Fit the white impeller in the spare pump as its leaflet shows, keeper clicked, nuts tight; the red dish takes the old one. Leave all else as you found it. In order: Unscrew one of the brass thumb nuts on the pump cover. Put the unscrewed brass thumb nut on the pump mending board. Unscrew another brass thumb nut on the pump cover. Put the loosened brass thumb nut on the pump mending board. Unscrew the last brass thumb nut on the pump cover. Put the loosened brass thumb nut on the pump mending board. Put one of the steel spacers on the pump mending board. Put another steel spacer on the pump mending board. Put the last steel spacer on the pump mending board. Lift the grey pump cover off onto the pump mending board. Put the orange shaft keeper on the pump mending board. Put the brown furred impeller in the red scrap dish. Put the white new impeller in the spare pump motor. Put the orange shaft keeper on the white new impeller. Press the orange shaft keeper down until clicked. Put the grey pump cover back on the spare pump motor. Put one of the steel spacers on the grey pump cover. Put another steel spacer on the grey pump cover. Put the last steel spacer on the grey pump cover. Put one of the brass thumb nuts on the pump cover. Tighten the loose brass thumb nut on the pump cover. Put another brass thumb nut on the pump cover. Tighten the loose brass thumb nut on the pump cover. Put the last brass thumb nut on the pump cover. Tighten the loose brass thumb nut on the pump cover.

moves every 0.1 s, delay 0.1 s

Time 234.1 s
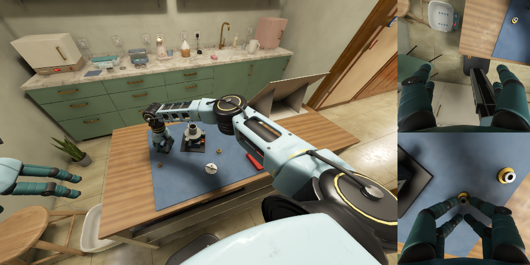C547 R456637354501600500425500433025t519480631i519521631m481511632r481487632e524560326 L417572272500600500588500547112t519566631i519434631m481434631r481566631e380530206 E472547

R504465501t500489500i500512500
R510452504i500503500
R520444508499501500500
R534441516499503500500
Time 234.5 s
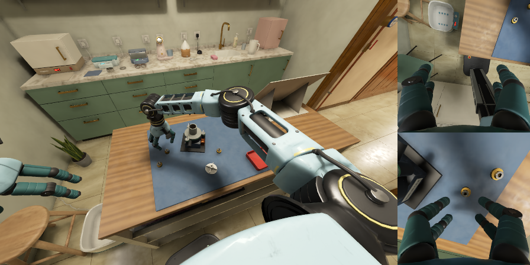C547 R458623356500600501425501434048t519468631i519533631m481531631r481469631e529553328 L417572272500600500588500547112t519566631i519434631m481434631r481566631e380530206 E472547

R547444522499504500500
R557454527500505500500
R562465530500505500500e547482504
R559479527500505500500
